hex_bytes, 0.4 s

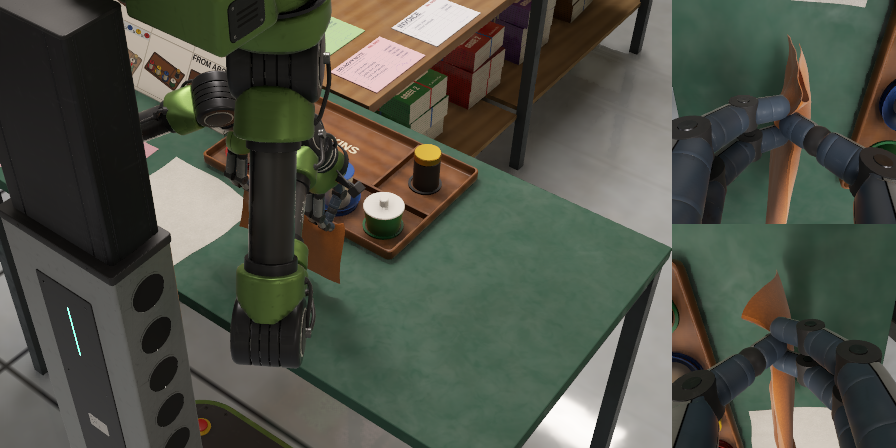R -27 1214 1338, -1 100 -1, -62 -2 -78, 0, tips 0 -7 144, 12 0 146, -12 -2 145. L -163 1215 1446, -1 100 -1, 62 1 78, 0, tips 0 6 140, 12 -5 142, -12 -3 145. Base. Camera 2168, 0 67 74, 100 1 0

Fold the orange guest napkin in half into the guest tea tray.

7FC7FA7E9800800800FFF8008008008008008008008008008028037F0800800800FFF800800800800800800800800800800800800
